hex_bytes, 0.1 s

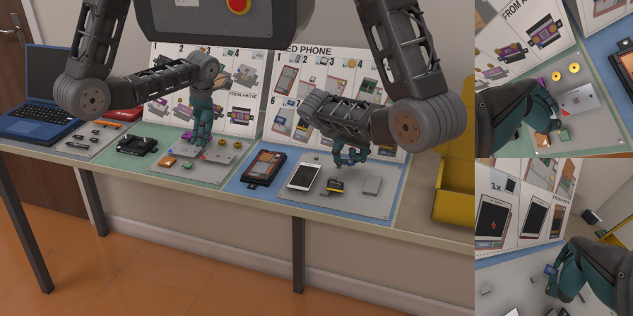R 252 720 1065, 0 100 0, 98 0 18, 6, tips 18 31 107, 18 61 108, 6 43 65, -10 41 58. L -157 689 1183, -25 77 -59, -6 -62 -78, 15, tips 15 -32 124, 21 -62 126, 4 -62 125, -12 -63 122. Camera 743, -4 54 84, 100 7 0

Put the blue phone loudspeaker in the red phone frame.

8486F77C38017FE6F5FFF800800800800800800800800800800800800800800800800800800D7E800800800800800800800800800800800800
